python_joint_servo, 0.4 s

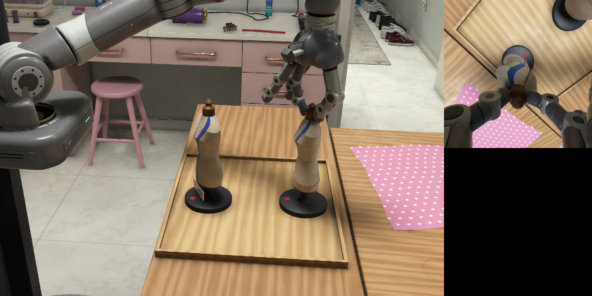R joints -39 68 -94 71 27 125 146, 701 1 254, 0 0 -100, -71 70 0, 20, tips 0 -23 175, 30 107 171, 0 20 177, -30 95 176. Torso joints 775. Camera 616 -1106 722, -9 88 -46, 99 10 1
arm.servo_j([-0.673, 1.188, -1.637, 1.243, 0.463, 2.179, 2.546])
arm.gripper.move(0.020)
arm.move_thumb(0.000, -0.023, 0.175)
arm.move_index(0.030, 0.107, 0.171)
arm.move_middle(0.000, 0.020, 0.177)
arm.move_ring(-0.030, 0.095, 0.176)
torso.move(0.775)

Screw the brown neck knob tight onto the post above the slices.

arm.servo_j([-0.653, 1.307, -1.795, 1.239, 0.498, 2.370, 2.983])
arm.gripper.move(0.005)
arm.move_thumb(0.000, 0.000, 0.166)
arm.move_index(0.030, 0.108, 0.170)
arm.move_middle(0.000, -0.013, 0.161)
arm.move_ring(-0.030, 0.096, 0.176)
